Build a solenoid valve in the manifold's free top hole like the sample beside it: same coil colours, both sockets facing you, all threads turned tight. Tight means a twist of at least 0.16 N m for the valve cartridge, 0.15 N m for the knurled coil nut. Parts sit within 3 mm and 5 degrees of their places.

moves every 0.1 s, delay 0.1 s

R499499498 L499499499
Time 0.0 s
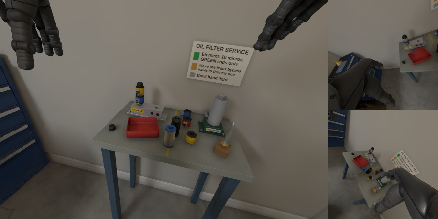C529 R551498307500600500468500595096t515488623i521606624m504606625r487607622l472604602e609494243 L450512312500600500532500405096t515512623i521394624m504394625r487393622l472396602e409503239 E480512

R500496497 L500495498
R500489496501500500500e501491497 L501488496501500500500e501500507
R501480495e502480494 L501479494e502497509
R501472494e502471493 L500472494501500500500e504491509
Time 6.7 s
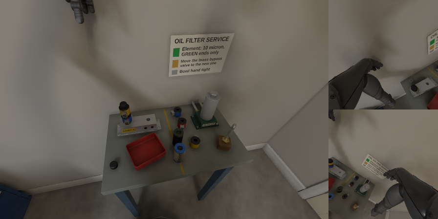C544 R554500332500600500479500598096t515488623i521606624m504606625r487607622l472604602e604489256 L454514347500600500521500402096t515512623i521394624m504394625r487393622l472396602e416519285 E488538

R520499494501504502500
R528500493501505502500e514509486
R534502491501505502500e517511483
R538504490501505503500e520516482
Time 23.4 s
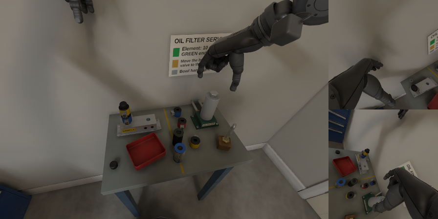C544 R536550333506599511420498560056t515497625i515592625m506544574r490540566l479539559e620529282 L453514347500600500521500402096t515512623i521394624m504394625r487393622l472396602e416519284 E488538

R464522519505485499500t500504500
R463522519505485499500t500504500i500495500
R463522519505485499500t500504500i500494500e476500525
R464522519504485499500t500504500e475500524
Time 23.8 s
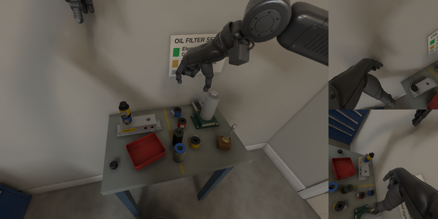C544 R522559341505598518409497542048t515502625i515586625m506544574r490540566l479539559e612529292 L454514347500600500521500402096t515512623i521394624m504394625r487393622l472396602e416519284 E488538

R464522519504485500500t500504500i500495500
R464522519504485500500t500504500i500495500
R465521518505485499500t500504500i500495500
R466521517505486499500t500504500i500495500
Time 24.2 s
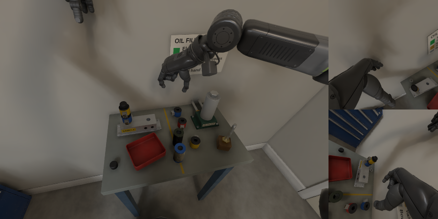C544 R508568349502597523403497522040t515507625i515579625m506544574r490540566l479539559e602530302 L454514347500600500521500402096t515512623i521394624m504394625r487393622l472396602e416519284 E488538

R469520515505487500500t500504500i500495500
R471520514504488500500t500504500i500495500
R475519513504488500500t500504500i500495500
R476518512504489501500t500504500i500495500e478511513
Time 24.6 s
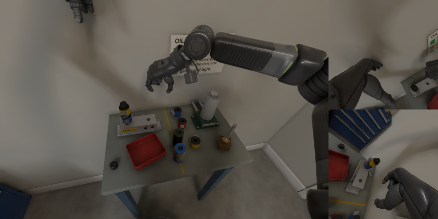C544 R496576356498596529400497504032t515511625i515573625m506544574r490540566l479539559e592534310 L454514347500600500521500402096t515512623i521394624m504394625r487393622l472396602e416519284 E488538

R478517510503489501500t500505500i500495500
R477517510503489501500t500505500i500495500
R478518510503489500500t500505500i500495500
R478518510504490500500t500505500i500495500
